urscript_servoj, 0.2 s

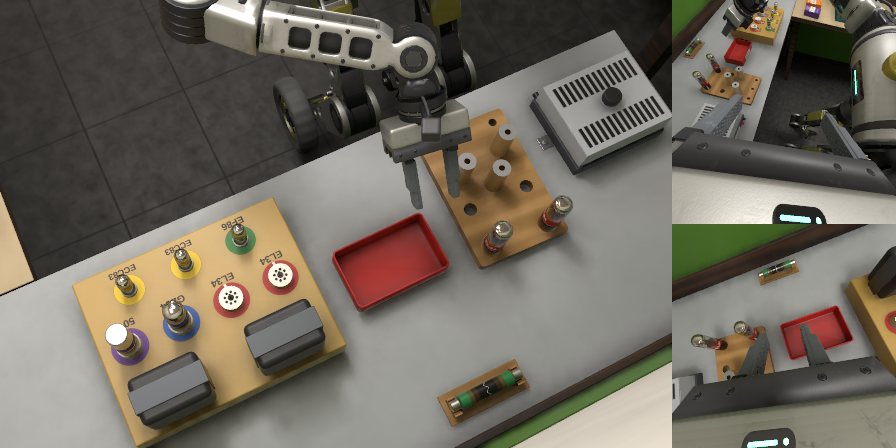R joints 107 50 -101 109 -120 70 71, 560 -217 980, 68 -6 -73, -8 -100 0, 45. L joints 62 61 -3 131 -49 89 -6, 258 157 1147, 13 -80 -59, -99 -10 -8, 110. Torso joints 330. Base. Camera 857 -545 1989, -29 17 -94, 41 91 4
servoj([1.8598, 0.8777, -1.7667, 1.9065, -2.0882, 1.2251, 1.2307]) # right
rq_move(152) # right
servoj([1.0854, 1.0616, -0.0578, 2.2875, -0.8545, 1.5552, -0.1088]) # left
rq_move(0) # left
set_torso([0.330])
set_base([0.000, 0.000, 0.0000])

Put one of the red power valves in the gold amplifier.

servoj([1.7943, 0.7243, -1.7683, 1.8093, -2.1383, 1.2039, 1.2896]) # right
servoj([1.0837, 1.0616, -0.0564, 2.2871, -0.8537, 1.5551, -0.1096]) # left
